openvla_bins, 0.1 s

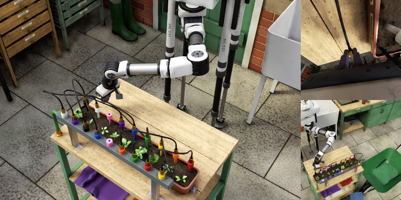R -214 -1 1801, -24 57 79, -64 51 -57, 14. Base. Camera 2199, -1 -70 -72

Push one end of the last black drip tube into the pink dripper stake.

131 107 125 113 140 131 1 128 128 128
